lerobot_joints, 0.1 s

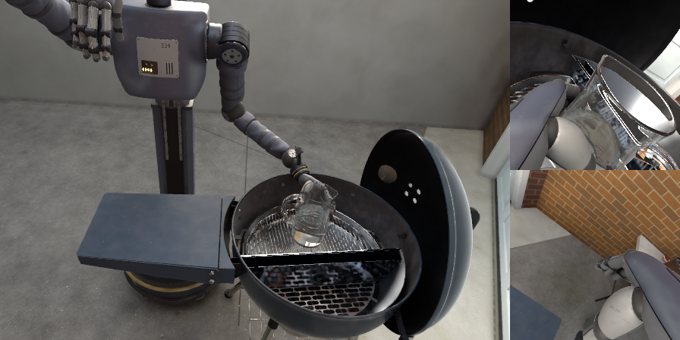R joints 131 21 -84 95 -86 97 -105, 471 -16 1318, 0 0 -100, 100 0 0, 96, tips 15 -12 123, 21 106 124, 4 106 125, -13 107 122, -28 104 102. L joints -27 1 47 96 92 -21 -2, 336 532 771, 90 -20 -38, -21 -98 0, 96, tips 13 11 123, 20 -105 124, 3 -106 125, -13 -107 121, -28 -101 104. Torso joints 717. Camera 1177 219 1554, -80 9 -60, 4 99 9
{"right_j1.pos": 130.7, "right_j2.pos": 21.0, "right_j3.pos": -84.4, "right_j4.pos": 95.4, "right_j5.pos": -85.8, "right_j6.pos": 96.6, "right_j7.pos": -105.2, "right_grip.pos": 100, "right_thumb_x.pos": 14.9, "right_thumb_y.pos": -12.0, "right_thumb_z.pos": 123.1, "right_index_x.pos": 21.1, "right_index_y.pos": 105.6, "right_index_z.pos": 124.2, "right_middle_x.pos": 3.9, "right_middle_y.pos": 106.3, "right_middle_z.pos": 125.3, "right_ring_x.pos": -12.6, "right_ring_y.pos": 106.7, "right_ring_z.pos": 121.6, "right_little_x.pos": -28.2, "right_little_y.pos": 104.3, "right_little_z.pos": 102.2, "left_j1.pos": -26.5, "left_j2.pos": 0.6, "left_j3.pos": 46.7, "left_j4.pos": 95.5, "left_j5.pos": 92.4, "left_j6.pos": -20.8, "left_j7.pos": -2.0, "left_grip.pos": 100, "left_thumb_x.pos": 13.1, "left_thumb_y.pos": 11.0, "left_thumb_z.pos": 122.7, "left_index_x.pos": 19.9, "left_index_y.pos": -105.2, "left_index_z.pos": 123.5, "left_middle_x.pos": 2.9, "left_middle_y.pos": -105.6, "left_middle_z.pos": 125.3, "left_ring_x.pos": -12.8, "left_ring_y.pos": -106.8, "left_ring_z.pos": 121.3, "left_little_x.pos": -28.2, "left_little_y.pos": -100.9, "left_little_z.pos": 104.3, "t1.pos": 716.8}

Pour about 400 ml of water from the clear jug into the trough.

{"right_j1.pos": 130.7, "right_j2.pos": 21.7, "right_j3.pos": -84.2, "right_j4.pos": 96.2, "right_j5.pos": -85.8, "right_j6.pos": 96.6, "right_j7.pos": -104.9, "right_grip.pos": 100, "right_thumb_x.pos": 14.9, "right_thumb_y.pos": -12.0, "right_thumb_z.pos": 123.1, "right_index_x.pos": 21.1, "right_index_y.pos": 105.6, "right_index_z.pos": 124.3, "right_middle_x.pos": 3.9, "right_middle_y.pos": 106.3, "right_middle_z.pos": 125.3, "right_ring_x.pos": -12.6, "right_ring_y.pos": 106.7, "right_ring_z.pos": 121.6, "right_little_x.pos": -28.2, "right_little_y.pos": 104.3, "right_little_z.pos": 102.2, "left_j1.pos": -30.6, "left_j2.pos": 3.3, "left_j3.pos": 43.4, "left_j4.pos": 99.7, "left_j5.pos": 88.8, "left_j6.pos": -16.6, "left_j7.pos": 6.6, "left_grip.pos": 90, "left_thumb_x.pos": 16.8, "left_thumb_y.pos": -36.0, "left_thumb_z.pos": 123.0, "left_index_x.pos": 20.7, "left_index_y.pos": -81.2, "left_index_z.pos": 127.8, "left_middle_x.pos": 3.7, "left_middle_y.pos": -87.0, "left_middle_z.pos": 126.2, "left_ring_x.pos": -11.7, "left_ring_y.pos": -95.7, "left_ring_z.pos": 123.8, "left_little_x.pos": -28.2, "left_little_y.pos": -99.4, "left_little_z.pos": 104.8, "t1.pos": 718.1}
